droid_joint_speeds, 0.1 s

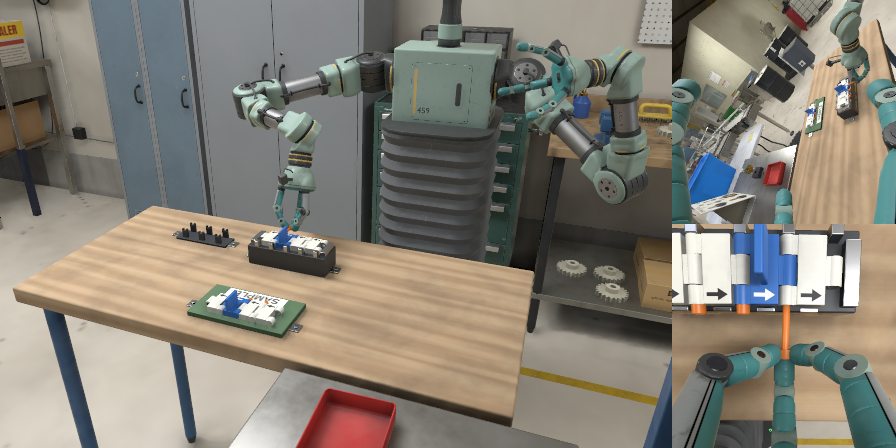R joints 74 57 -85 119 -149 91 -22, 505 -273 962, 38 0 -93, -46 -87 -19, 2, tips 0 -11 146, 10 7 146, -3 2 145. L joints 37 43 26 135 -103 98 -137, 377 220 1321, 49 -86 -12, -83 -42 -37, 142, tips 0 82 147, 71 -41 147, -71 -41 147. Torso joints 441. Base. Camera 1649 290 1571, -84 -33 -43, -36 93 -1

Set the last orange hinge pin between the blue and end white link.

[-0.02, -0.01, 0.03, -0.05, 0.01, -0.06, -0.01, 1.00, 0.000, 0.000, 0.000, 0.000, 0.000, 0.000, -0.008, 0.010, 0.003, 0.00, 0.00, 0.00, 0.00, 0.00, 0.00, 0.00, 0.00, 0.000, 0.000, 0.000, 0.000, 0.000, 0.000, 0.000, 0.000, 0.000, 0.000, 0.000, 0.000, 0.00]
